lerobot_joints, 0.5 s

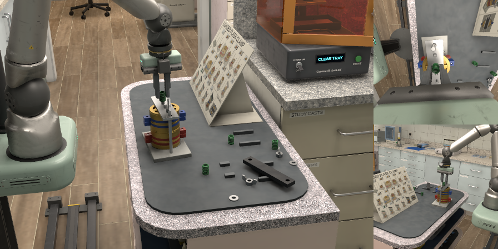R joints 49 12 65 125 -15 51 -73, 407 66 176, 0 0 -100, 99 14 0, 18. Torso joints 481. Base. Camera 283 -1300 741, 13 89 -44, 99 -15 -3
{"j1.pos": 49.4, "j2.pos": 12.4, "j3.pos": 65.2, "j4.pos": 125.0, "j5.pos": -14.6, "j6.pos": 50.6, "j7.pos": -73.2, "grip.pos": 16, "t1.pos": 481.1, "forward.pos": 0.0, "left.pos": 0.0, "turn_left.pos": 0.0}

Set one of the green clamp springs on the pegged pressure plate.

{"j1.pos": 48.0, "j2.pos": 13.6, "j3.pos": 64.1, "j4.pos": 125.8, "j5.pos": -16.2, "j6.pos": 49.2, "j7.pos": -71.6, "grip.pos": 9, "t1.pos": 481.1, "forward.pos": 0.0, "left.pos": -0.1, "turn_left.pos": 0.0}
